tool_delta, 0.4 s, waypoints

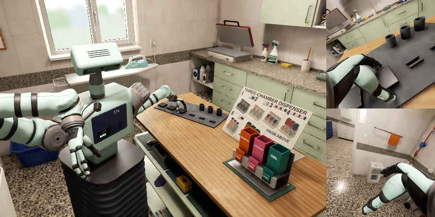R -213 421 533, 46 88 -12, -6 -11 -99, 81, tips 13 -10 103, 18 89 104, 3 90 105. L 114 735 1516, 26 94 -22, -65 0 -76, 72, tips 13 3 104, 18 -81 105, 3 -82 105. Base. Camera 760, -1 43 90, 100 3 0

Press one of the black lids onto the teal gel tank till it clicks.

R500500500 L499501500500500500495t500496500i500503500m500503500 B500500500
